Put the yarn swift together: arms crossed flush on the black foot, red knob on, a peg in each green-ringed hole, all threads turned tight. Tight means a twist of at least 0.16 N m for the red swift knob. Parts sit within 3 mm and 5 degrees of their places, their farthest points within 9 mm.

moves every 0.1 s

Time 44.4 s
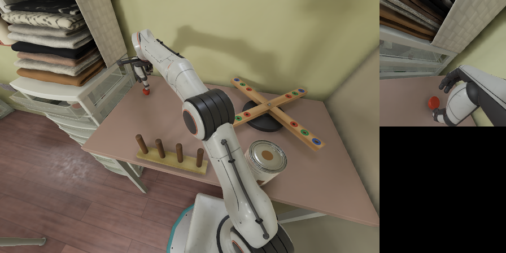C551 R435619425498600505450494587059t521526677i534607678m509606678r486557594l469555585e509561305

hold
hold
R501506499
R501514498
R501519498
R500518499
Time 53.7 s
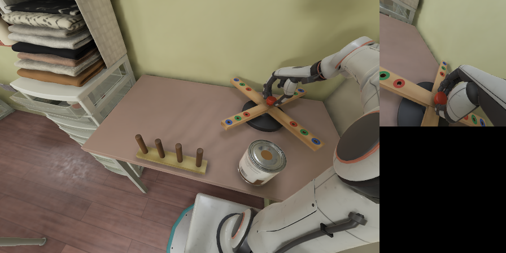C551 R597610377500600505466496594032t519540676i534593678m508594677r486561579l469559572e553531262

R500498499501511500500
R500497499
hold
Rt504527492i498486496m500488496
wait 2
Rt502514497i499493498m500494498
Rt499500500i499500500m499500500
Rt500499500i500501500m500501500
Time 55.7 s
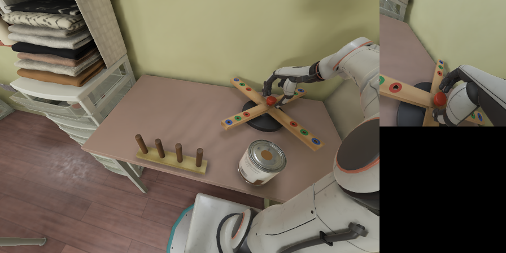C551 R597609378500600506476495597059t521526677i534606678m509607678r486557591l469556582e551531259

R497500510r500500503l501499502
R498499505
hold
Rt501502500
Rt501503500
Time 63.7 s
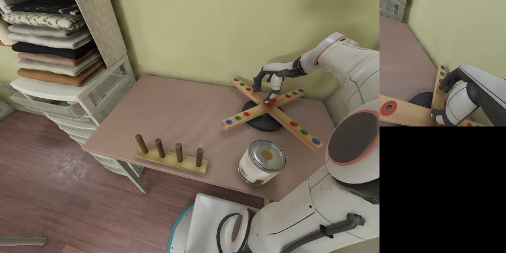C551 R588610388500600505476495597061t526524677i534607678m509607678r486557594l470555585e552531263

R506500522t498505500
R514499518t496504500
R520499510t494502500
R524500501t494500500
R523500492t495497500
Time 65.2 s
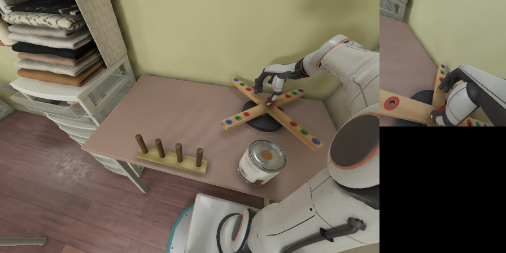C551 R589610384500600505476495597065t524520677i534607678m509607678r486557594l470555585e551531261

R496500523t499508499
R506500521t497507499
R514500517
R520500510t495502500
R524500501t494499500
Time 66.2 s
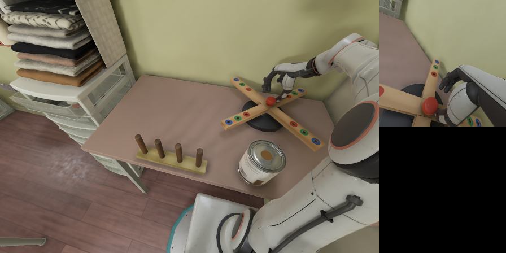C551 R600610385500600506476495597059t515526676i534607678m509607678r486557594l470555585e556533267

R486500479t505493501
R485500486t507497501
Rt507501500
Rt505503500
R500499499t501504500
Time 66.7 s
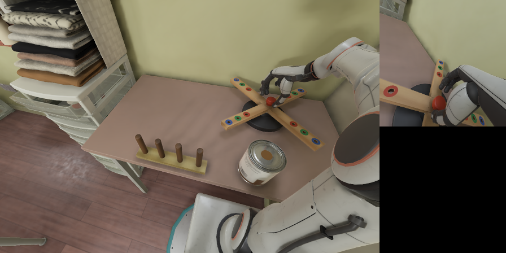C551 R596610381500600505476495597064t523521677i534607678m509607678r486557594l470555585e552531261

Rt500505500
R494498500
R485498502t499505499
R480498507t500506499
R481498514t500508499
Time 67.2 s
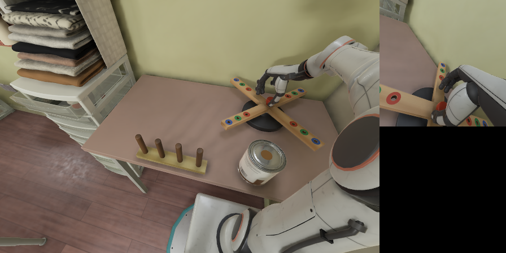C551 R590610383500600505476495597064t523521677i534607678m509607678r486557594l470555585e551531261

R488499521t499510499
R497500524t498509499
R506500523t497507499
R514499518t496503500
R520500510t497500500
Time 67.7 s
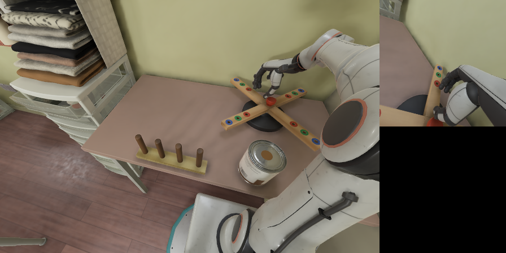C551 R591610394500600505476496597053t521532676i534607678m509607678r486557594l470555585e555533269

R522500501t499496500
R522499493t500494500
R518499484t500492501
R511500477t500491501
R503500474t502490501
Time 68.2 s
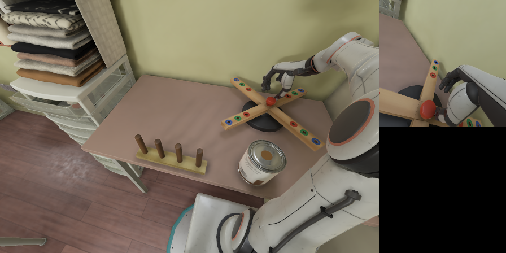C551 R600610388500600505476495597057t518529676i534607678m509607678r486557594l470555585e557533269

R494500476t503491501
R485500480t505494501
R479500487t506498501
R477500496t505501501
R477500505t503504500
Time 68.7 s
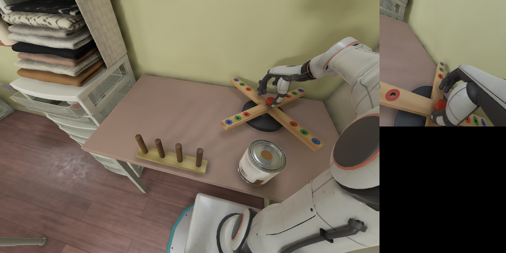C551 R592610382500600506476495597066t523520677i534607678m509607678r486557594l470555585e552531261

R481500513t501505500
R487499520t500506499
R496499524t499506499
R506500522t498505499
R514499519t496503500
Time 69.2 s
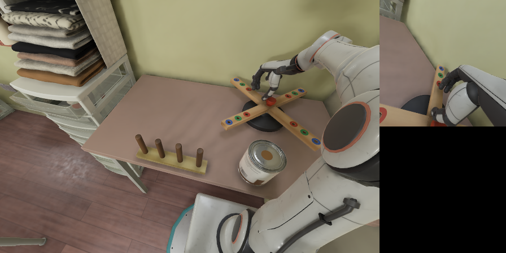C551 R589610393500600504476496597058t525528676i534607678m509607678r486557594l470555585e554533267

R521499511
R525500501t496500500
R524500491t497498500
R520499483t497496500
R512499476t499494501
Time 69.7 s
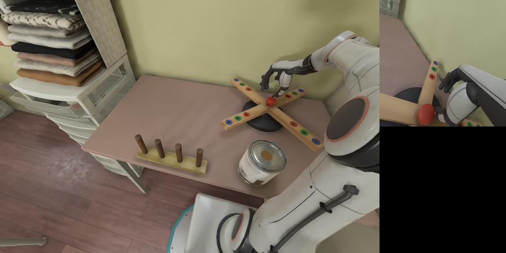C551 R600610391500600505476495597056t519530676i534607678m509607678r486557594l470555585e558534271

R503499473t500494501
R494499475t502495501
R485500479t504496500
R485500485t505498500
R491499493t505501500
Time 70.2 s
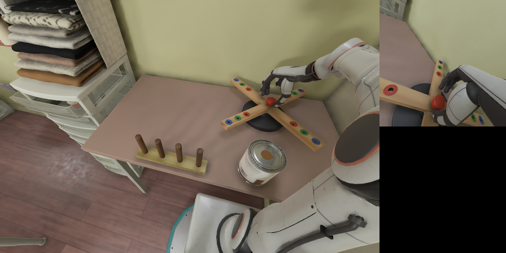C551 R596610381500600506476494597062t521523677i534607678m509607678r486557594l470555585e553531261

Rt503502500
Rt500503500
hold
R494499500t499503500
R485499503
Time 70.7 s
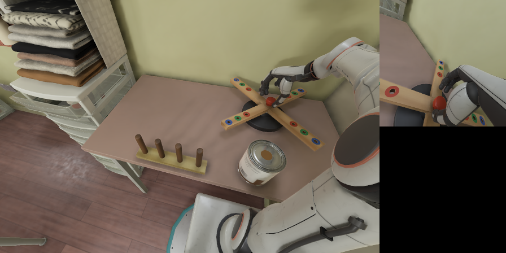C551 R594610381500600505476495597062t521523677i534607678m509607678r486557594l470555585e552531261

R479499509t500504499
R480499516t501506499
R488499521t500509499
R497499524t498509499
R506500523t497507499
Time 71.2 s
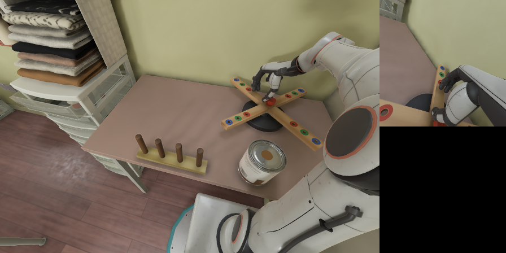C551 R588610391500600505476496597056t524529676i534607678m509607678r486557594l470555585e553532265

R514500520t496503499
R520499512t496500500
R524499503t498498500
R523499493t500496501
R519499484t501496501
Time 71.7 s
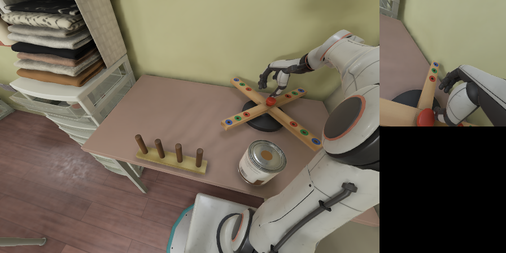C551 R599610393500600505476495597055t520530676i534607678m509607678r486557594l470555585e558534272

R512499477t501495501
R503499473t502495501
R493500475t502495500
R484500479t504496500
R478500487
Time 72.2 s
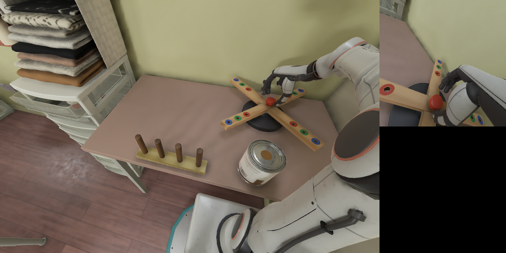C551 R597610381500600506476494597063t520522676i534607678m509607678r486557594l470555585e554532263

R475499496t504501500
R476499506t503503500
R480499515t502504500
R487499521t500504500
R496499525t499504500
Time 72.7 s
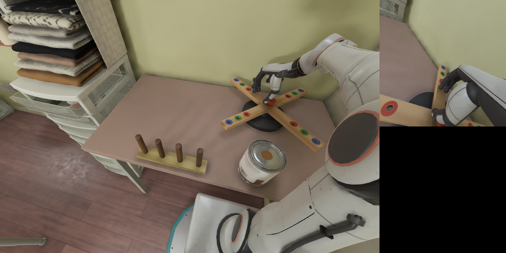C551 R587610388500600505476495597060t524525677i534607678m509607678r486557594l470555585e552531263

R506500524
R515500519t498502500
R521499510t497501500
R525499501
R524499492t497498500
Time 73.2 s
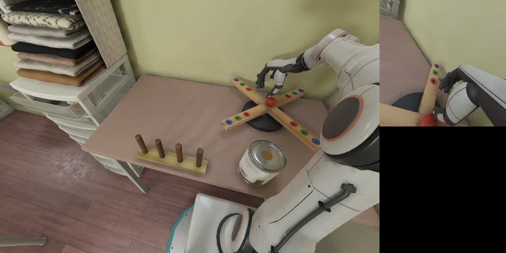C551 R596610395500600505476495597055t522530676i534607678m509607678r486557594l470555585e557534272

R521500483t497496500
R512499476t498495500
R503499473t500494501
R494499474t501495501
R485500479t503496501
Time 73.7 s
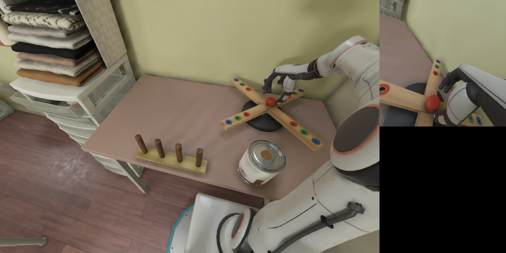C551 R599610383500600506476494597061t518524677i534607678m509607678r486557594l470555585e555532265

R479499487t504499500
R475499496t504501500
R475499506t504502500
R480500515t503504500
R487499522t501505499
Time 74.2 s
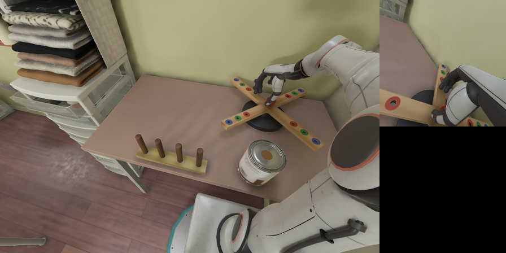C551 R588610385500600505476495597062t524523677i534607678m509607678r486557594l470555585e551531261

R496499525t500505499
R507500523t499504499
R515500519t498501500
R521499511t497500500
R525499501
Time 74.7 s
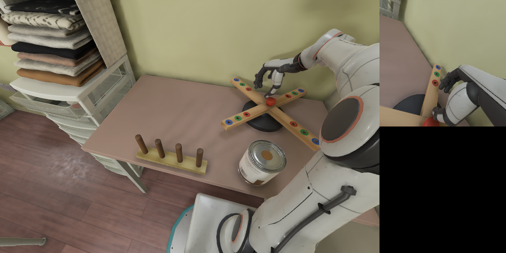C551 R594610395500600505476496597056t523529676i534607678m509607678r486557594l470555585e556534271

R524499491t497498500
R520500483t497496501
R513499476t499495501
R504499473t500494501
R495500471t502496500
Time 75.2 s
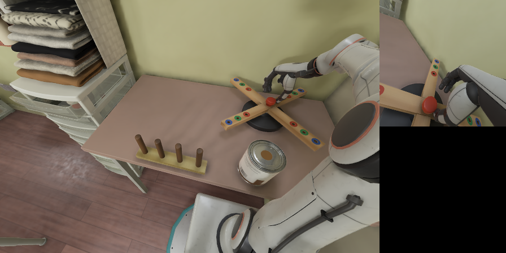C551 R601610385500600506476494597060t518526677i534607678m509607678r486557594l470555585e556533267

R487501470t503497500
R487500476
R493499488t501501500
hold
Rt500502500
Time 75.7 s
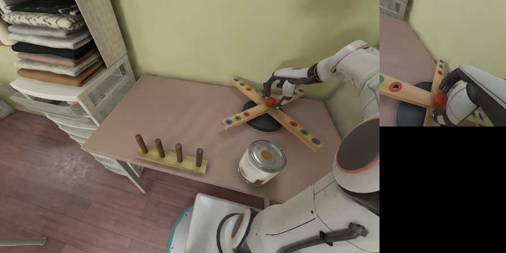C551 R597611377500600506476494597061t521525677i534607678m509607678r486557594l470555585e551531259

Rt500506500i500495500m500495500
Rt500511500i500489500m500489500
Rt500512500i500488500m500489500
Rt500511500i500490500m500489500
Rt500503500m500495500
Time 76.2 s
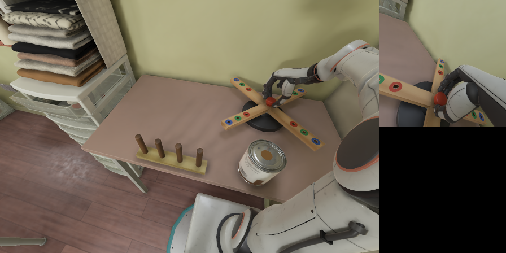C551 R597611378500600505476495597036t521537677i534594678m509594678r486557594l470555585e552531259

Rt500500499i499500500m500501500
R500500499t501514496i499494498m499495497r500500498l500500498
Rt503528491i498488496m499488495r500500496l501500496
Rt504538487i498482494m499483493r500500496
Rr500500496l501501496
R500498500500504500500t504537488i498482495m500483494r500500496l501501496
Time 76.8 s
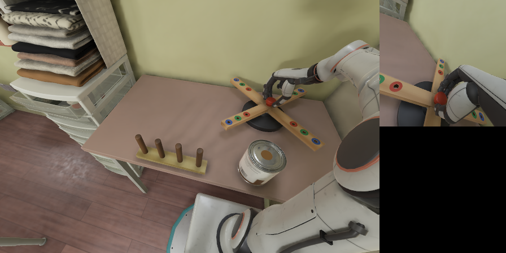C551 R597611377500600505476495597032t521539676i534592677m509593677r486557589l470556580e552531259

R500498500500512500500r500500496
R500499499500518500500r500501496l500501497
R499499499501519499500t503533489i497484495m499485494r500501496l500501497
R499499499500519499500t502528491i497486495m499487495r500501496l500501497
R500499500500519499500t502524493i498488496m499489496r499501496l500501497
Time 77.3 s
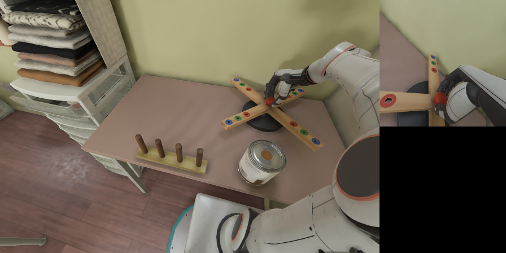C551 R597611377501600505506495600032t521539676i534592678m509593677r486558583l470557575e547530253

R500499500500519499500t502522494i498489497m499490496
R500499499500520499500t503521495i498490498m499491497r499502498l500501498
R500499499500519500500l500501499
R500499499500519500500t504522494i498489497m500490496r500502499
R501499499500515499500t505521494i498490497r500502499
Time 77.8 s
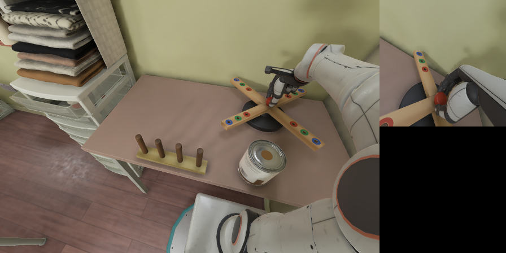C551 R596610378503600505540495591032t519539676i534592678m509594678r486560580l469559572e544530249

R501499499500508499500t505519495i498491497m500490497
hold
hold
R501499499500508500500t506521494i498490497m499490496
R501499499500517500500
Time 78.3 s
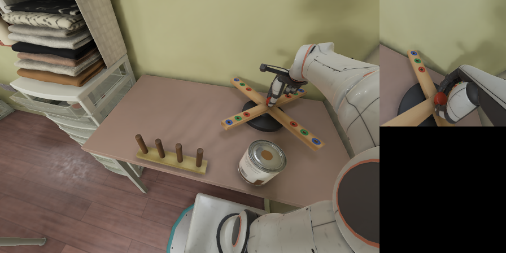C551 R596610378504600505549494587032t519539676i534592678m509594678r486561579l469559572e544530249

R501499499500520500500
R501499499500519500500t508522494i498489497m499488496
R501499499500513500500t510523494
hold
Rt511523494i497489497
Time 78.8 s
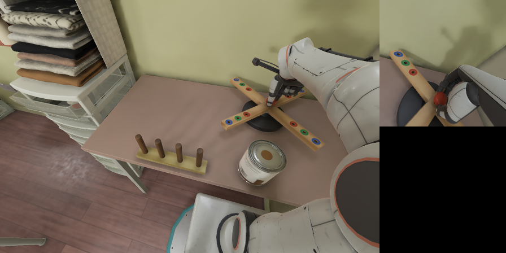C551 R596610378504600504569494572031t516539676i535592678m508592677r486561579l469559572e544530250

Rt512522494m500490497
hold
Rt512521495m500491497
Rt513521495
Rt513520495i497490497
Rm500492497
R500499500500502500500
R500500499500507500500
R500500499500514500500t513520495
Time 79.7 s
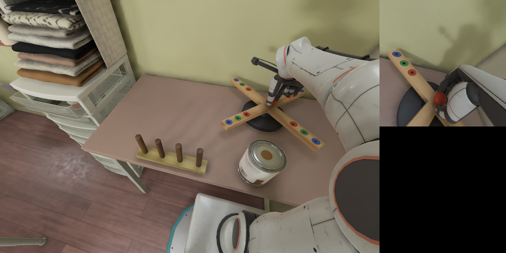C551 R596610378504600504573494568032t518539676i534592678m509593677r486561579l469559572e544530251

R500500500500517500500
R501499500500517500500t511521494i497489497m499490496
R501499499500512500500t509524493i497488496m499488495
Rt504525493m499486495
Rt504526492i498487496m499485494
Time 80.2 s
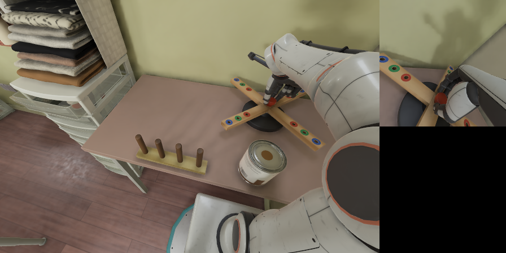C551 R596610378505600503584494553031t525540676i533590677m508594678r486561579l469559572e545530254

Rt504528491
Rt503522494i498490497m500488496
R502499497t501508498i499496499m500495498
R502498497t500499500i500501500m500501500
Rt500499500i500501500m500501500
Rt500499500i500502500m500502500
Rt499498500i500502500m500502500
Rt499495500i499506500m500505500r500499501l500499501
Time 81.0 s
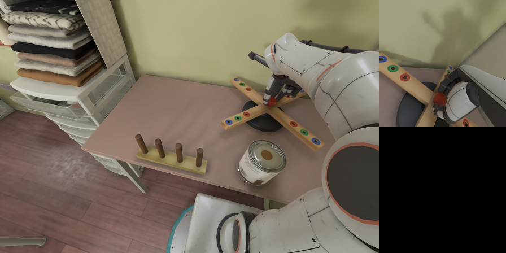C551 R596610378505600503585494553036t526537676i534593678m509596678r486561579l469559572e545530254

Rt497492500i500510500m500506500r500498506l501498505
Rt497494500i500508500m500505500r500498505l500498504
Rt497497500i500504500m500503500r500498509l501498508
R500497499l500499505
R500492499r500500505l501500504
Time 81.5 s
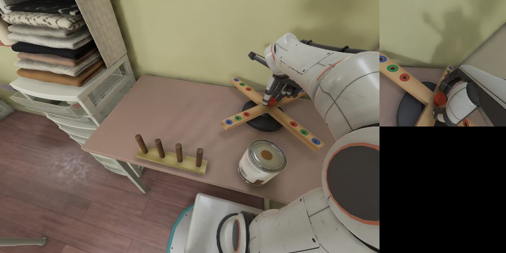C551 R596610378505600503585494553052t522530676i533603678m509603678r486558589l469556580e545530254

R500487499r500500503l501500502
R500482499r500500503l501500502
R500481499l500500502
R500484500r500499502l500500502
R500490499
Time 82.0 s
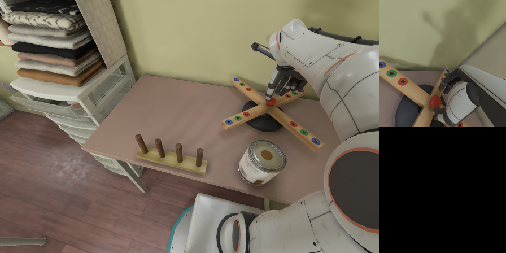C551 R596601378505600503585494553052t522530676i533603678m509603678r486557593l469556584e545530253

Rr500500501l501499501
R500499499
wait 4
R501500499
hold
hold
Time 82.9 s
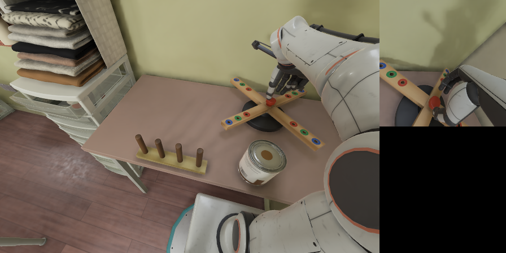C551 R596601378505600503585494553052t522530676i533603678m509603678r486557594l470555585e545530253

hold
Ri500502501
Rt499491502i498512503m499487493
Rt499475503i494527503m498473473
Rt500467501i491537499m499462447
Rt501468498m501473439
Rt501477496i494518495m502487463
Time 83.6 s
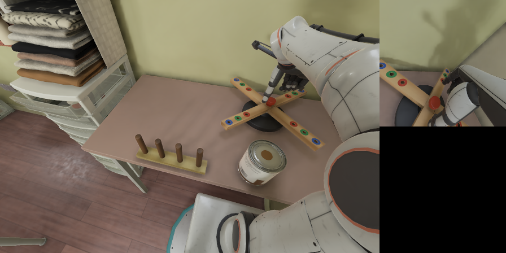C551 R596601378505600503585494553084t521497678i525641679m508563625r486557594l470555585e545530253

Rm501499483
Rm500501494
Rm500501495
hold
hold
hold
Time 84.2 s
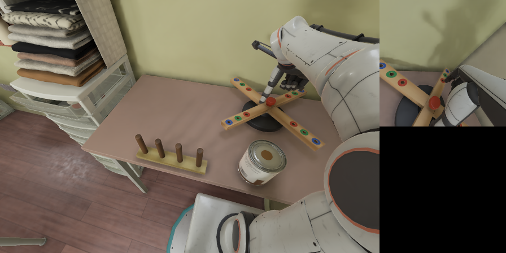C551 R596601378505600503585494553100t522484675i522648676m509562606r486557594l470555585e545530253

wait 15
R493496497499498499500t499509502i499490502
R485493493498495498500t499514502i499484502
R473488489497491497500t500516501i500483501
R463485486496488496500t500511500i500487500
R455482483495486495500t500510500i500488500
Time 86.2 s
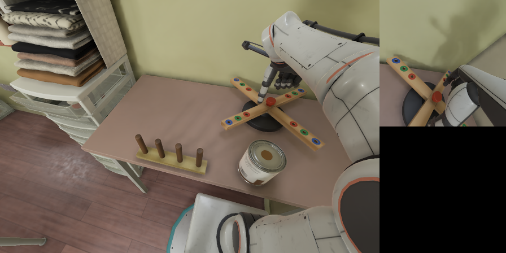C551 R585596374510600500577493563073t522501677i521629678m509562606r486557594l470555585e543530246

R452482481494486496500t500512500i500487500
R449484480494486496500t500512500i500487500
R448488479495486495500t500510500i500488500
R447492479496487495500t500510500i500488500
R448495479496488496500t500509500i500488500
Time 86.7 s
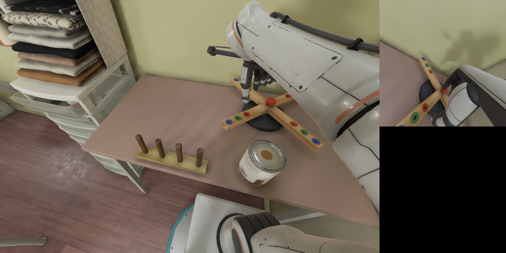C551 R558589363522597496558491581048t521517677i521610678m509562606r486557594l470555585e546531234

R447498479497488496500t500510500i500488500
R446500478497488496500t500510500i500495500
R447500478497489496500t500510500i500496500
R446501478497489496500t500502499i500496499
R446501478498489496500t501513497i502483496m500500497r500500497l500501498
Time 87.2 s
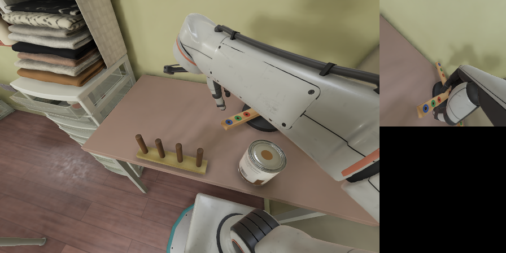C551 R529588352533594498538489592028t521531677i522599678m509562605r486557594l470555585e553532231

R447501478498489496500t500504500i500499500m500500501r499500500l500501500
R447501479497490496500t501510499i501494499m500500499r500500499l500500499
R447501479497489495500t501520496i502484496m500500496r500501497l500500497
R446501478497489495500t499500500i499501500m500500501r500500501l500499501
R447501478497490496500t499492502i498510503m500500502
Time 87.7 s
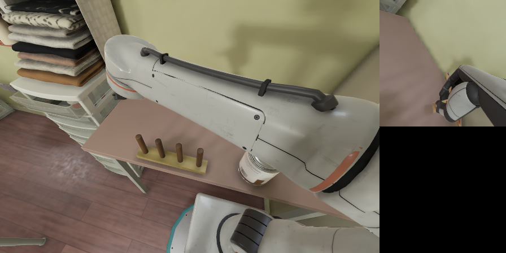C551 R501588341543590504517488598001t522549674i524582674m509562602r486558591l469556582e553530240

R446501478497489496500l501500502
R447501478497489496500i499507501l501500501
R447500478498489495500
R448501478498489495500
R448502478498489495500
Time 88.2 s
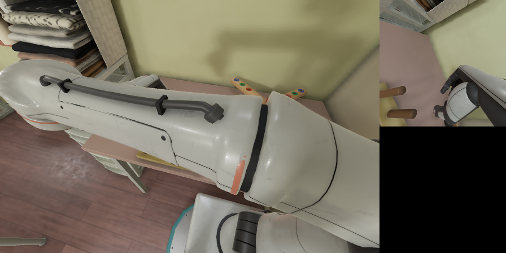C551 R472588329551585511495490599023t521535677i522597678m509562605r486557594l470555585e540530249

R448504478498489495500
R451512479498488495500
R456523481498486494500
R468533486499487494500
R481538491500488495500
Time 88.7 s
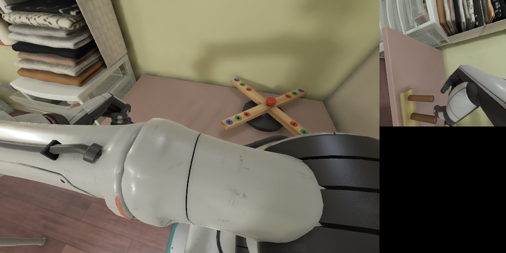C551 R449595320558579521474493596023t521535677i522597678m509562605r486557594l470555585e524532252

R493531496500492498500
R499521498500495500500
R501510500500497500500
hold
hold
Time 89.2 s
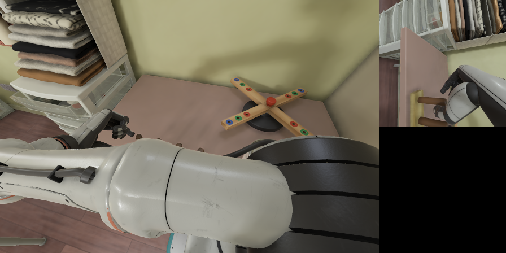C551 R445607319559576528463494593023t521535677i522597678m509562605r486557594l470555585e523532252

hold
hold
hold
R501500501
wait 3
R505504502
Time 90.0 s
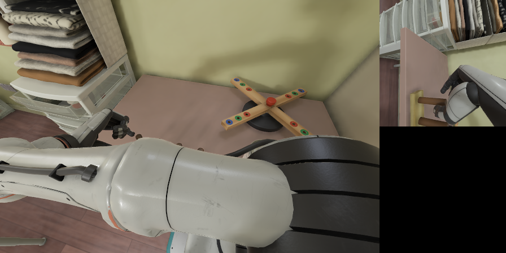C551 R445607319558576528463494593023t521535677i522597678m509562605r486557594l470555585e523532252

R508508504
R510511505
R511512505
R510511505500500501500
R508508504
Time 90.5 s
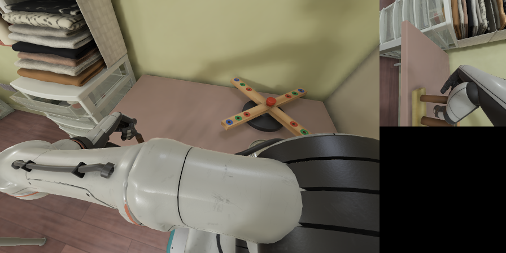C551 R449612321558576528463494593023t521535677i522597678m509562605r486557594l470555585e525532252

R505504502
R502501500
hold
hold
R501500499
Rt500504500i500498500
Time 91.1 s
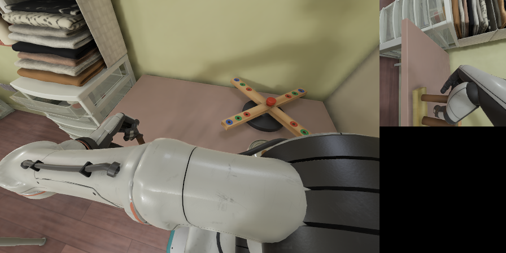C551 R451614322558577528463494593023t521535677i522597678m509562605r486557594l470555585e526531252

R501499499t500506500i500496500
Rt500506500
Rt500505500i500496500
Rt500505500i500496500
Rt500504500i500496500
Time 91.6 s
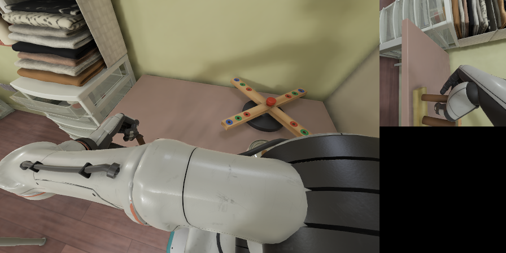C551 R451614321558577528463494593013t521543677i522593678m509562605r486557594l470555585e526531252

Rt500505500i500496500
Rt500505500i500496500
Rt500505500i500495500
Rt500500499i500498500
R501500500t500505498i500495498m500500499r500500499l500500499
